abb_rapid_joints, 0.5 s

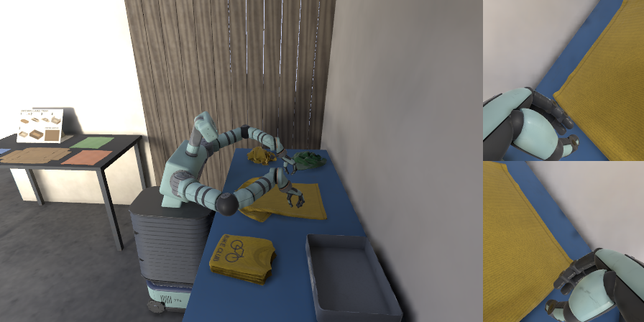R joints 100 66 -66 95 92 -79 68, 674 -182 74, 1 0 -100, 98 19 1, 16, tips 13 25 104, 18 53 105, 4 56 105. L joints 108 66 -77 96 92 -73 69, 670 163 73, 1 0 -100, -98 21 -1, 10, tips 13 -30 102, 17 -51 104, 3 -54 104. Torso joints 94. Base. Camera 542 -1346 848, -10 90 -42, 99 10 -2
T_ROB_R: MoveAbsJ [99.7,65.9,-65.7,94.9,91.6,-78.9,67.5], vmax, fine, tool0;
T_ROB_R: g_MoveTo 16.5;
T_ROB_R: Set_thumb [13.1,25.3,103.5];
T_ROB_R: Set_index [17.6,53.2,104.8];
T_ROB_R: Set_middle [3.7,55.5,104.8];
T_ROB_L: MoveAbsJ [107.6,65.7,-76.7,95.7,92.3,-73.3,69.5], vmax, fine, tool0;
T_ROB_L: g_MoveTo 9.8;
T_ROB_L: Set_thumb [13.4,-30.1,102.3];
T_ROB_L: Set_index [17.4,-51.4,104.0];
T_ROB_L: Set_middle [3.3,-53.7,104.3];
Set_torso [93.8];
Set_base [0.0,0.0,0.0];

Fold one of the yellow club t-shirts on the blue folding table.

T_ROB_R: MoveAbsJ [94.8,79.9,-62.8,116.6,94.0,-76.3,68.5], vmax, fine, tool0;
T_ROB_R: g_MoveTo 19.6;
T_ROB_R: Set_thumb [13.0,22.8,103.8];
T_ROB_R: Set_index [17.6,55.2,104.9];
T_ROB_R: Set_middle [3.7,56.0,104.8];
T_ROB_L: MoveAbsJ [104.3,80.5,-74.3,118.0,93.2,-71.1,69.3], vmax, fine, tool0;
T_ROB_L: g_MoveTo 19.7;
T_ROB_L: Set_thumb [12.9,-22.7,104.0];
T_ROB_L: Set_index [18.2,-55.8,105.1];
T_ROB_L: Set_middle [3.3,-56.1,105.0];
Set_base [0.1,-0.1,0.0];
